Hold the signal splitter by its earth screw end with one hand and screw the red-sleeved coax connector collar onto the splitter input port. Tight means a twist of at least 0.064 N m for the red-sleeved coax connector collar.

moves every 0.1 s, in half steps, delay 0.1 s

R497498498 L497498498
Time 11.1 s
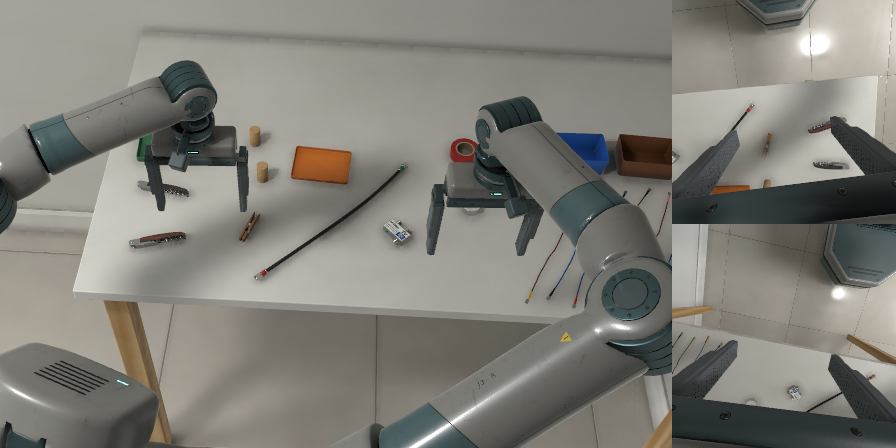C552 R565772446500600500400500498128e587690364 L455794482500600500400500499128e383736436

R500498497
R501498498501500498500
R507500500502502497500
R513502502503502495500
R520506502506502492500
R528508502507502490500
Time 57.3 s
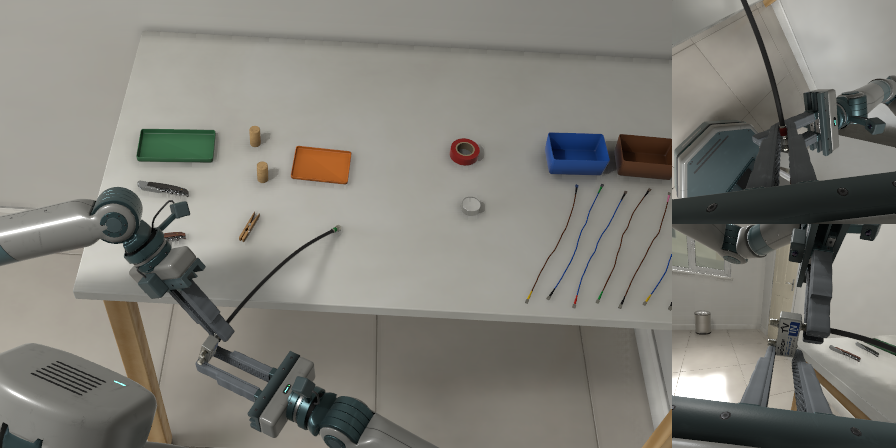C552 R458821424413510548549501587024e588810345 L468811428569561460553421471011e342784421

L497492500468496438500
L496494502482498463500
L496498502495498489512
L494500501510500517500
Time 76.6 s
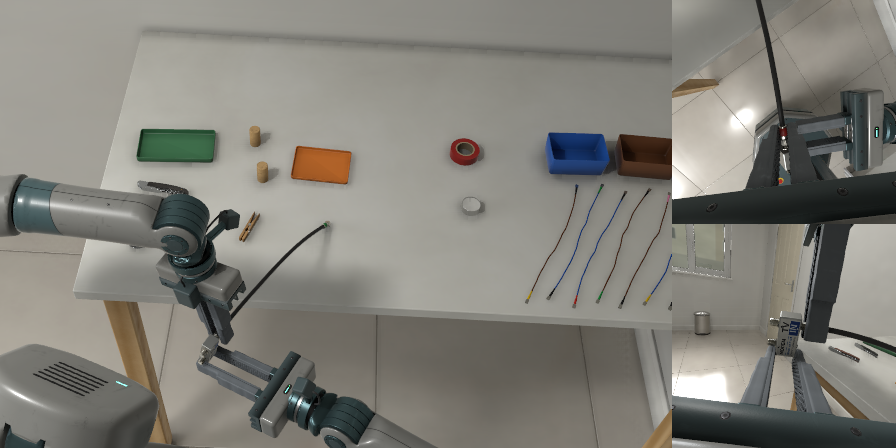C552 R458821424413509548549501587024e588811345 L466813429516598491586482453012e370744436

L500498497489500480500e457526494
L502496497478500462500
L502496494469500446500
L501494496469500444500
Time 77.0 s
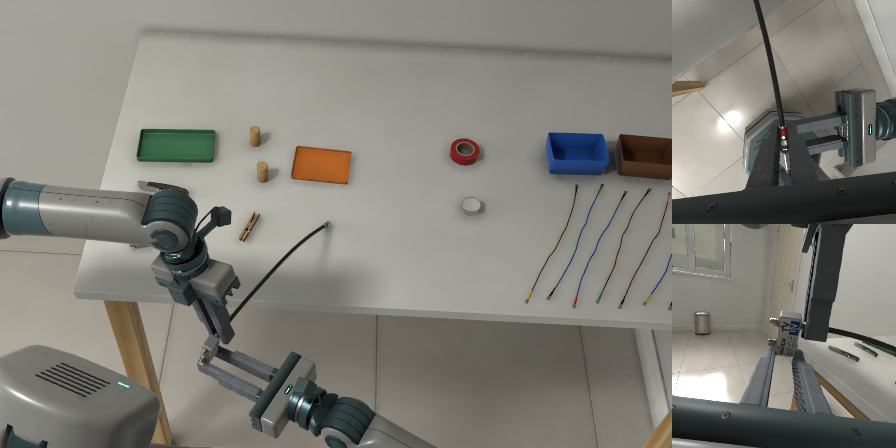C552 R459821424413509548549501587024e588811345 L467813429527595485583469454012e366747435

L500496497477500457500
hold
hold
L500498497
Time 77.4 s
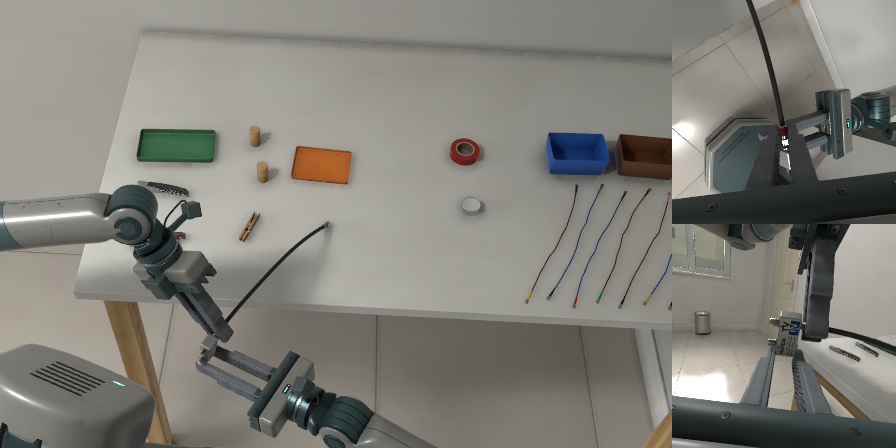C552 R458821424413509548549501587024e588811345 L467812428547584473574446460012e352761431

hold
hold
L496498499498500496500
L497498498489500480500
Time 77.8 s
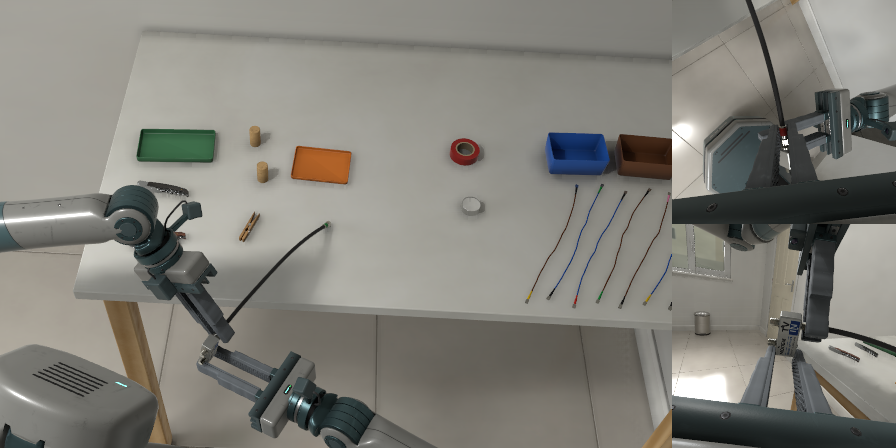C552 R459821424413509548549501587024e588811345 L467812428547584474574446460012e352762431

L501496496479500463500
L501496496473500449500
L500494497471500445500
L498496499477498459500
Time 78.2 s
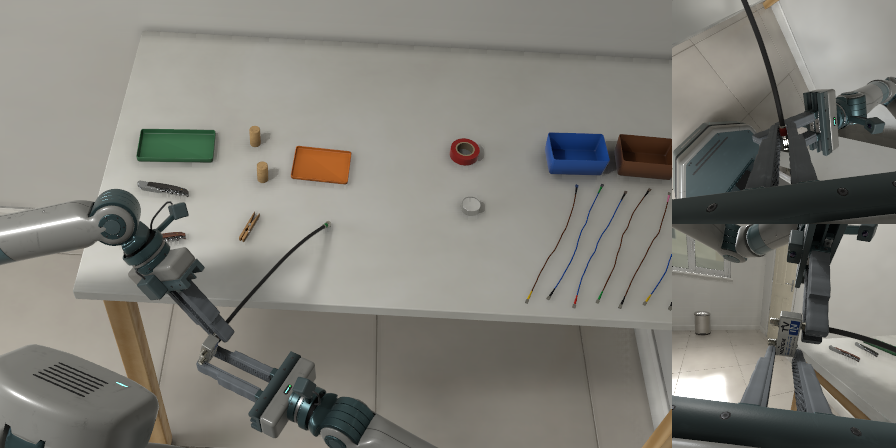C552 R459821424413509548549501587024e588811345 L468812428563569465561428467012e346772427

hold
L498498499
hold
hold
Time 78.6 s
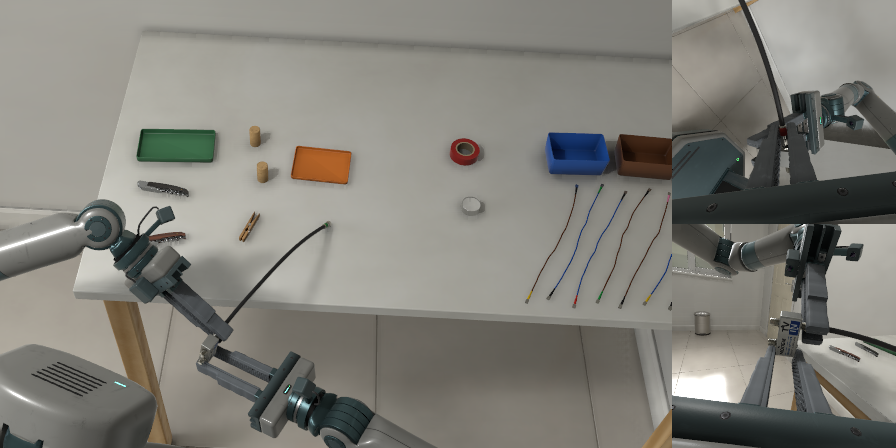C552 R459822424413509548549501587024e588811345 L468811428572557460551418473011e342783422

hold
L496498499493500483500e491532481
L497496498483500466500
L497494498473500451500
L497494498473500449500
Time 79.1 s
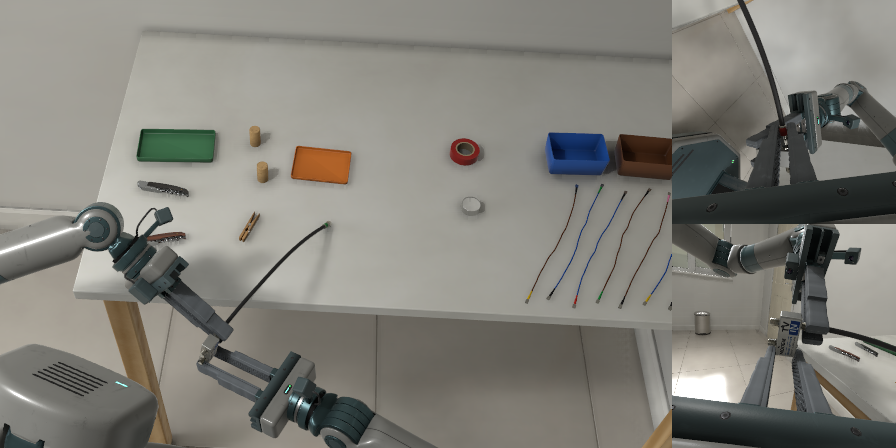C552 R459822424413509548549501587024e588811345 L468811428575551458545414476011e341787420

L497496498481500462500
L498498499
L498498499496500492500
hold
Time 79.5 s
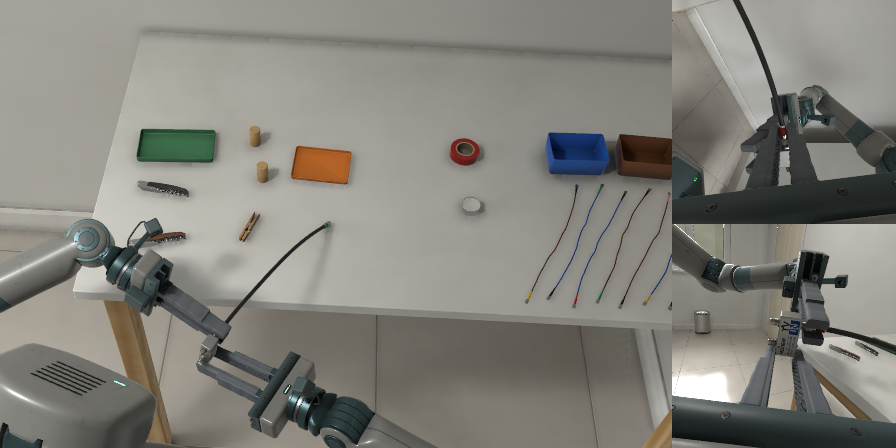C552 R459822424413510548549501587024e588810345 L468810428584527454524404487012e341801412

hold
hold
R501494498503500502500 L496500499500500500519
L494500498500500500529
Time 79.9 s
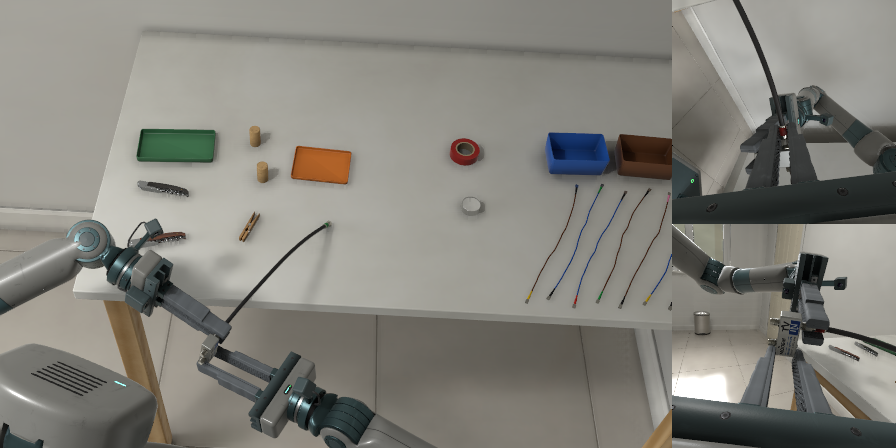C552 R459822424413509549549501587024e588810345 L468810428584526453523404487012e341801412

L489498502
L481494506e488492499
L468488514e480484501
R498498499 L453486521502500504500
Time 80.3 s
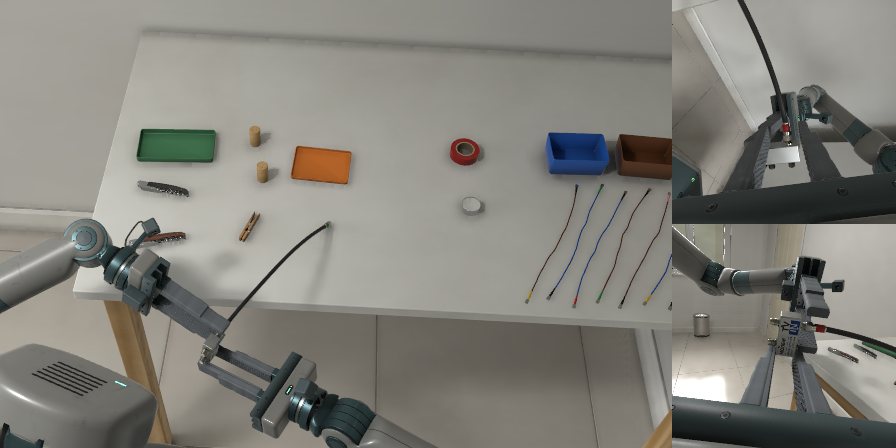C552 R459821424413508549549501587024e588810345 L466810428584526453523404488041e340801412

R503500507496502492500 L440484526506500509500
R511502515489504480500 L429484528512500518500
R524504529480506466500e500494524 L417484527516500529500
R537506541474510454500e501484550 L407482527522500538500
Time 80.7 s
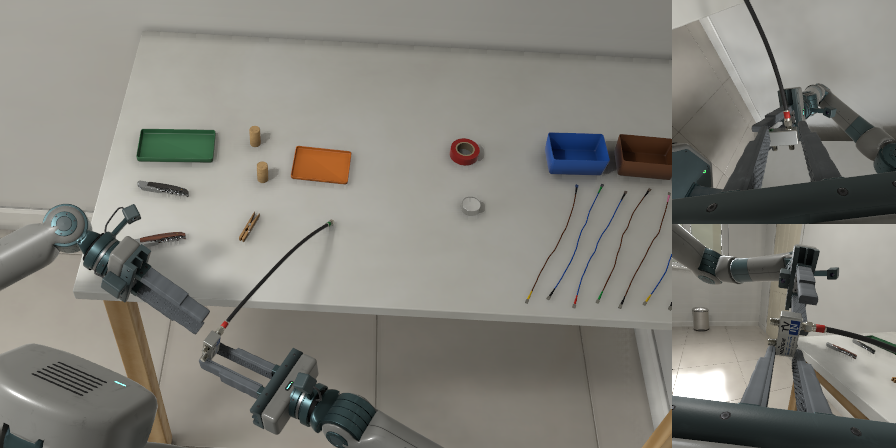C552 R461822427415518549550501586024e588810345 L455808433582536455531407483041e333793412

R549506552466514444500e500474586 L401484525525500545500
R556506559461516438500 L398486526527500549500
R558504561458518435500 L399486524527500549500e460396511
R556504559455518436500 L402486524527500549500e470400511
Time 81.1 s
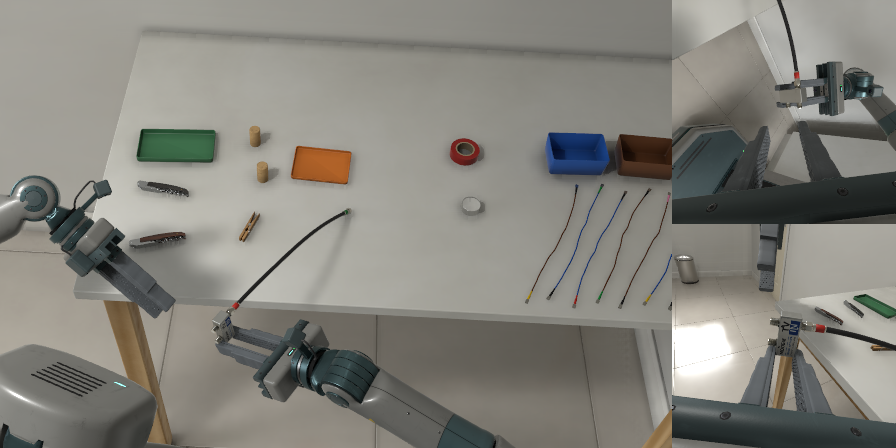C552 R468823435428549549556501583024e588807356 L441806437571559461551419472041e326780414

R553506557451518434500 L408486523526502546500e477408508
R551506556447520433500 L413486522525500545500e481418506
R545506557444520433500 L426488518521500537500e488436504
R543506560443520435500 L441488514516500529500e490448503
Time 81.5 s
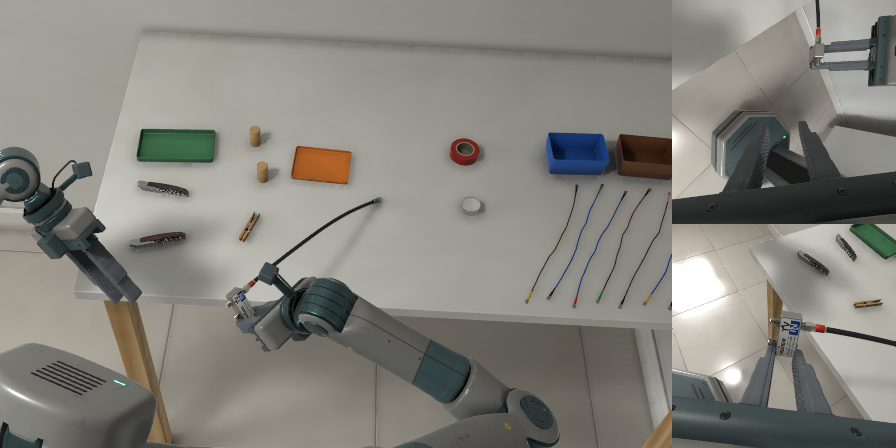C552 R476825445456582536565501576024e579801383 L426804442553580471570440462041e320765415

R537512568443518435500e384418663 L463492508509500519500e497468505
R534520576442514437500e388394651 L480494503e502484504
R531528584444512441500e392376634 L493496500502500504500
R529536587448508449500e389380615
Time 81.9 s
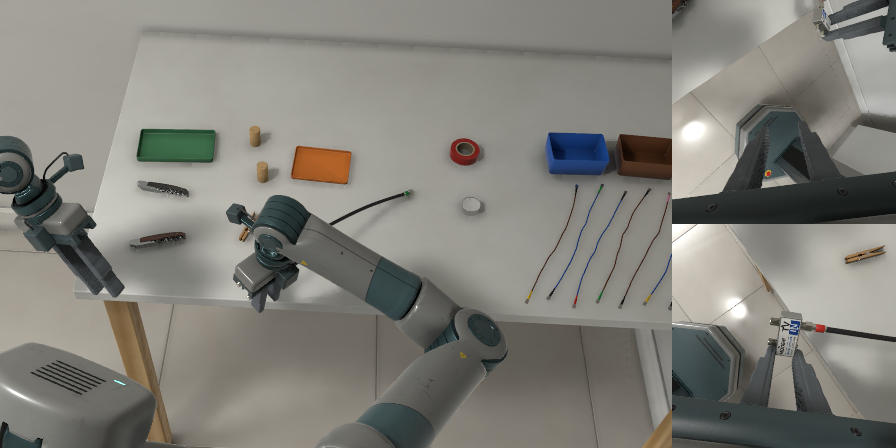C552 R483827457492599508572500569024e561789411 L419802443544586476576450459041e319758415

R524542576458506458500e400404586
R519548560470504469500e409434563
R512550538482502480500e433460539
R507550522493502490500e457478523
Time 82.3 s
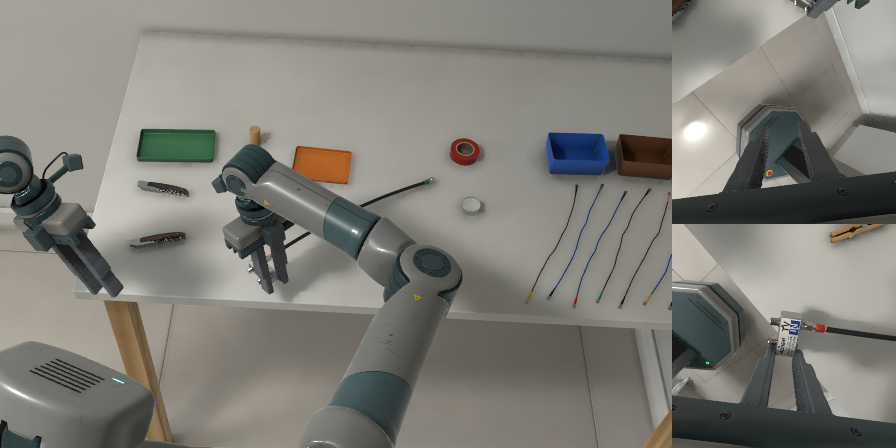C552 R486835469516597483575500566024e544771427 L419803443544587476576450459041e318758415

R503542510498500496500e477490511
R502534504e487502505
R500522500e492506501
hold
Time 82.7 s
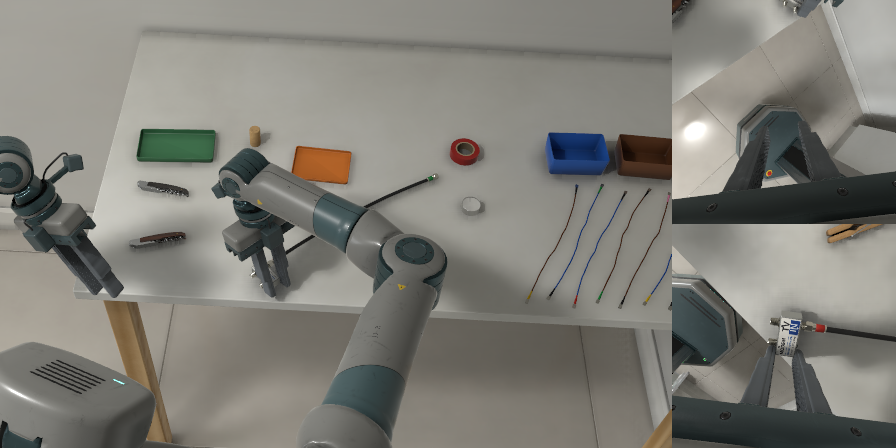C552 R487842472519596480575499566024e539768430 L419803443544587476576450458041e318758415

hold
hold
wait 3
R504496498
L504498498
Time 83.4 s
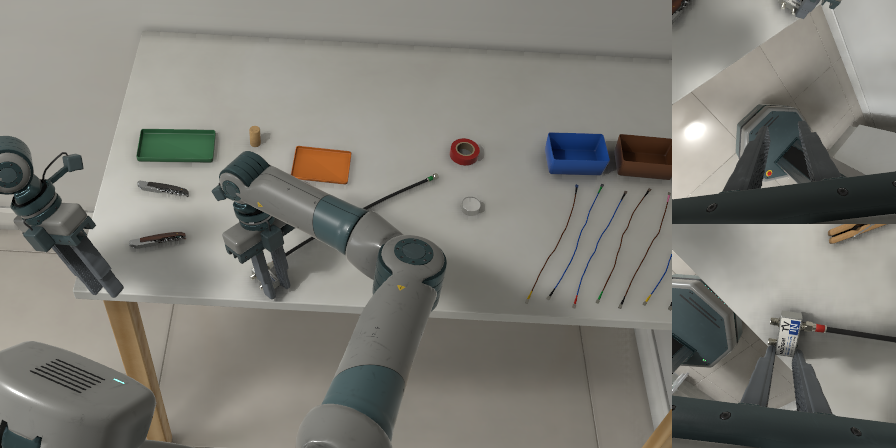C552 R487843472519596480575499566024e539769430 L419803443544587476576450459041e318758414

hold
hold
hold
hold
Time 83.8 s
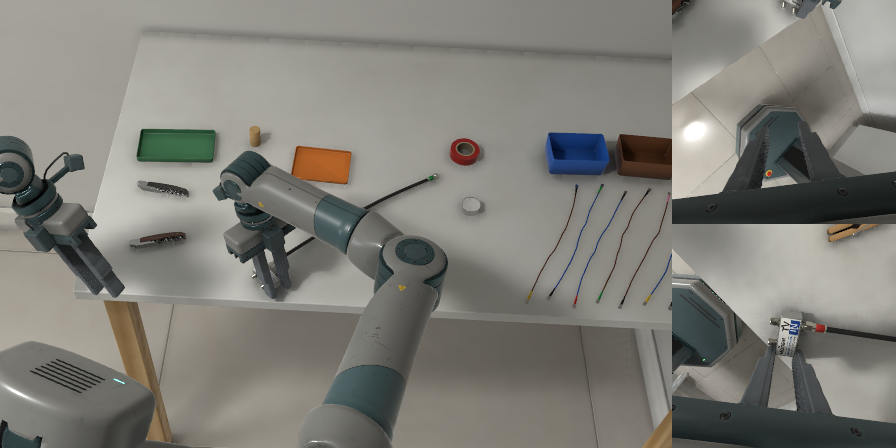C552 R487843472519596480575499566024e539769430 L420803443544587476576450459041e319758415

hold
R500502497
R500504497
R500510497
R501512498
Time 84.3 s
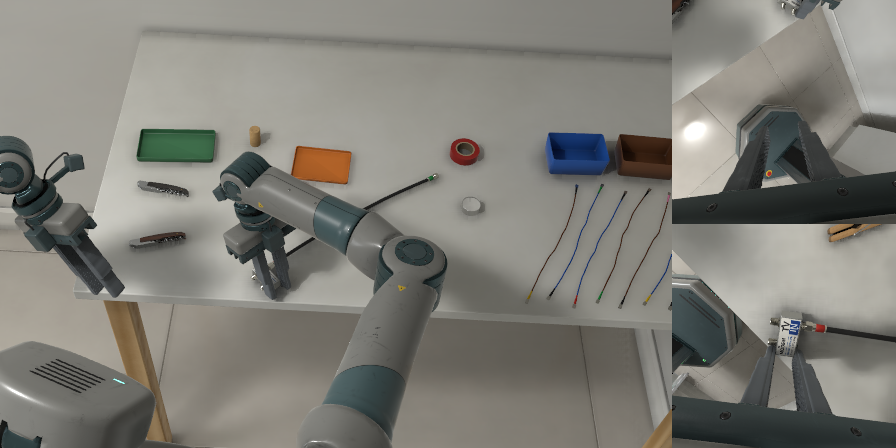C552 R487843472519596480575499566024e539769430 L420802443544587476576450459041e319758415

R501512498
R501508498
R501504498
hold
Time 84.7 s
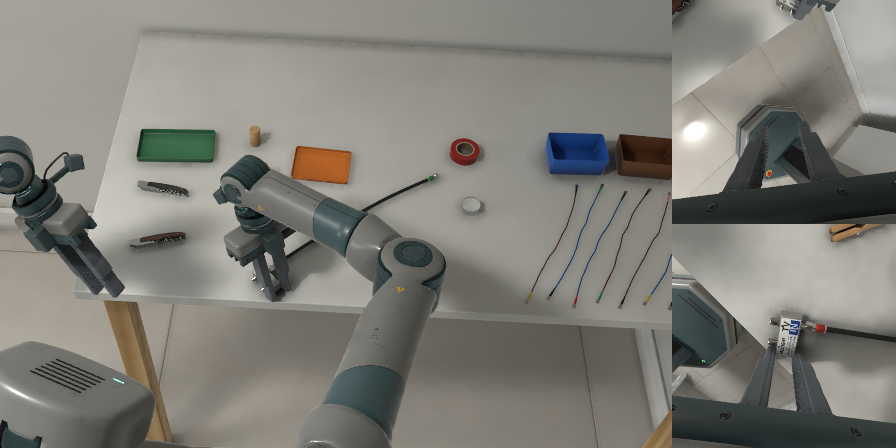C552 R487845472519596481575499566024e539770429 L420802443544587476576450458041e319758415

hold
R500502497498500499518
hold
hold
hold
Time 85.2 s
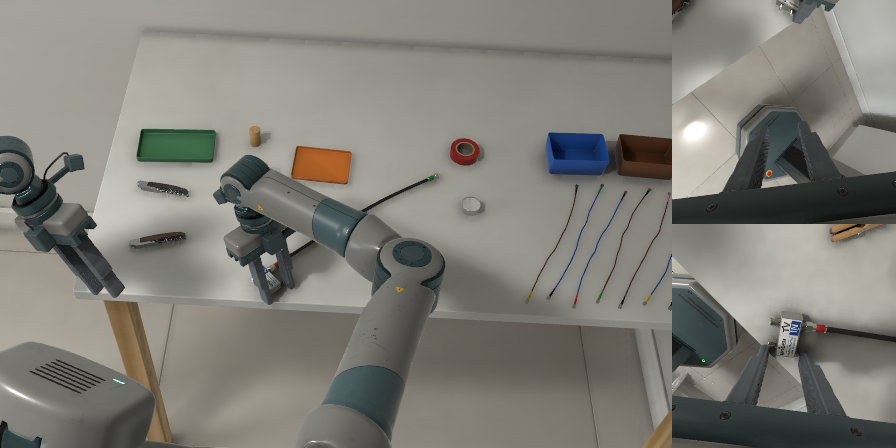C552 R487845472519596480575499566042e538770430 L420803443544587476576450458041e319758415

R500496497
R498488499
R497472500
R498454503
R497436505e497448510
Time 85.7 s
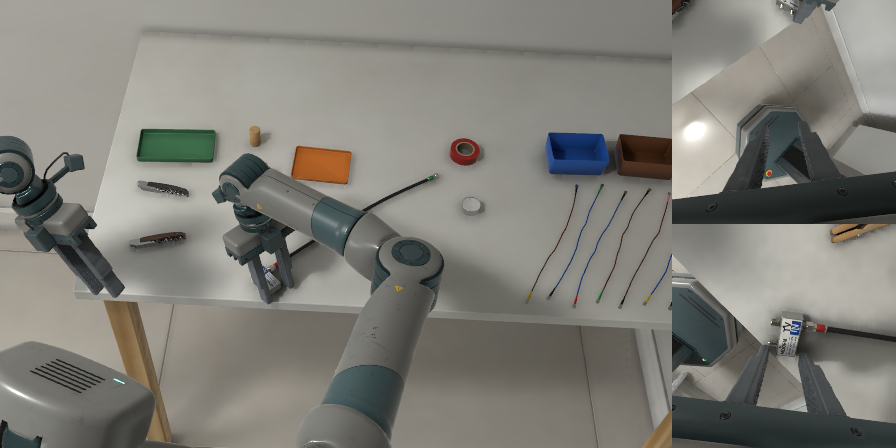C552 R487844472519596480575499567042e538770430 L420803443544587476576450459041e319758415

R497418505e499430512
R496406502e498410513
R497400500e497414510
R498408499e498424506
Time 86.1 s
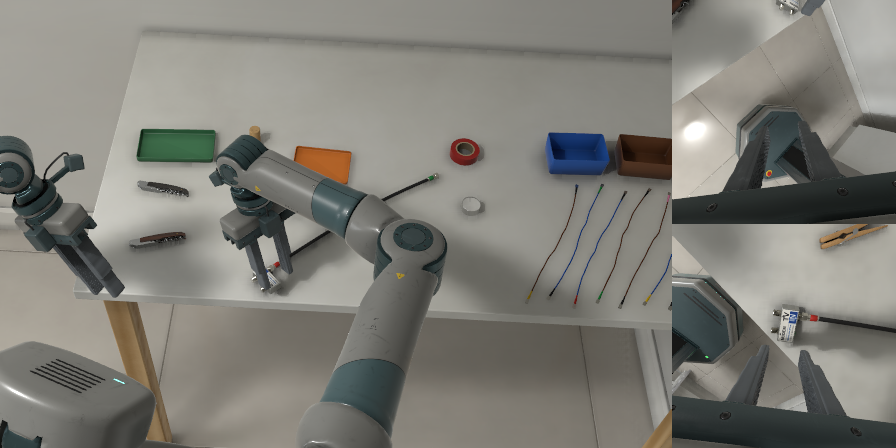C552 R486832473519596480575499566042e538759432 L420802443544587476576450459041e319758415

R500424500e495436504 Le502502501
R501448498e495452504
Re493472503
R500488497
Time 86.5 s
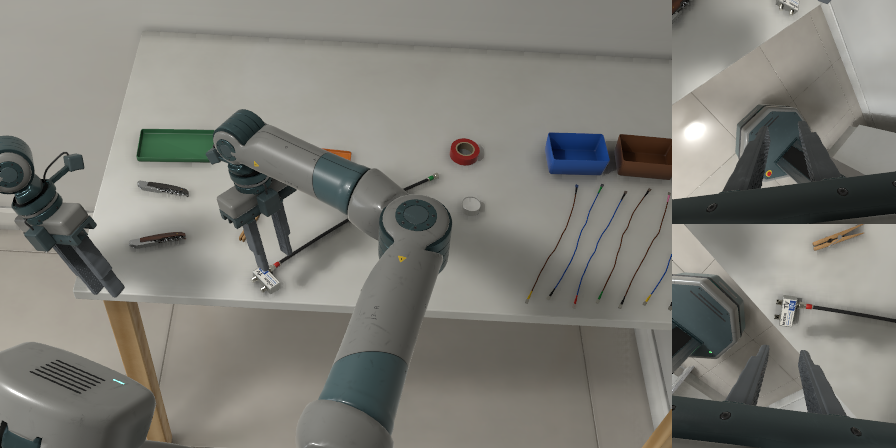C552 R486819473519596480575499566042e539747432 L420802443544587476576450458041e319758415

hold
hold
hold
hold
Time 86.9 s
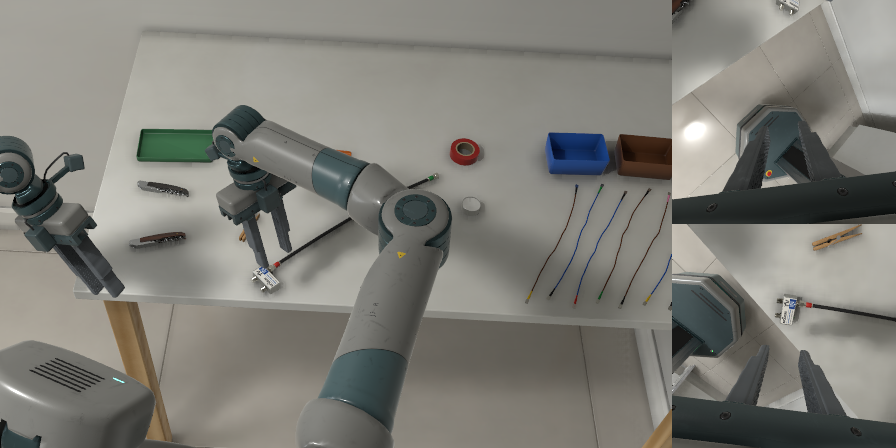C552 R486818473519596480575499566042e538746432 L420803443544587476576450459041e319758415

hold
hold
hold
hold
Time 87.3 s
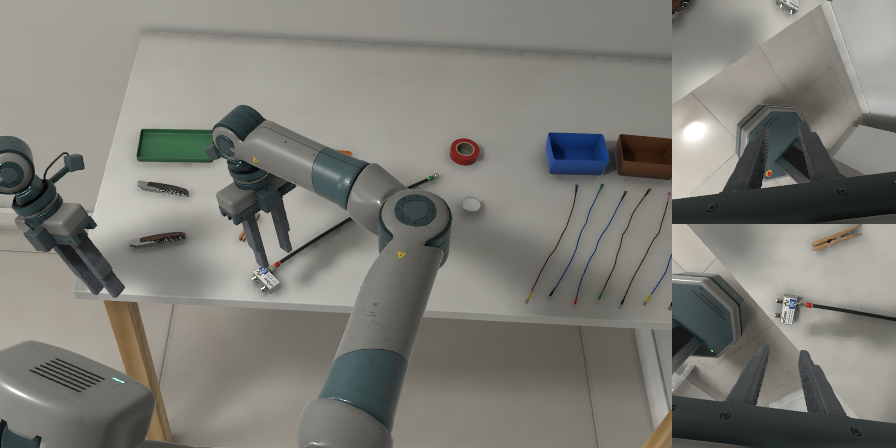C552 R486818473519596480575499566042e538746432 L420803443544587476576450459041e319758415

hold
hold
hold
hold
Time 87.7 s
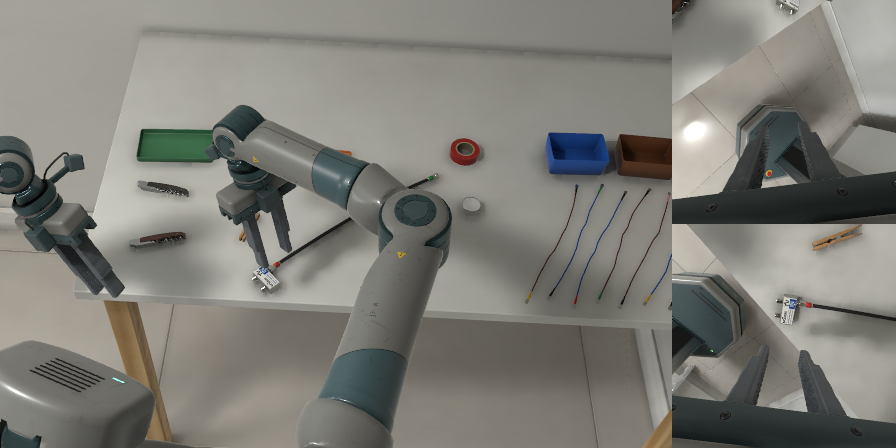C552 R486818473519596480575499566042e538746432 L420803443544587476576450459041e319758415

done
